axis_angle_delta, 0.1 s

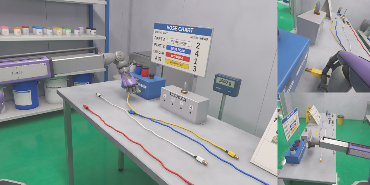R 850 57 38, 29 13 -95, 13 -99 -9, 0, tips 17 38 104, 20 56 104, 7 33 76, -8 29 68, -17 31 61. Base. Camera 455 -1111 479, 32 89 -33, 95 -31 6

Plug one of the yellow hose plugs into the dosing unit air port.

position: 0.6 0.2 0.1; thumb: 0.1 0.4 -0.2; index: 0.1 -0.4 -0.2; middle: 0.0 0.0 0.0; ring: 0.0 0.0 -0.2; little: 0.1 0.0 0.1
base: 0.0 0.0 0.0
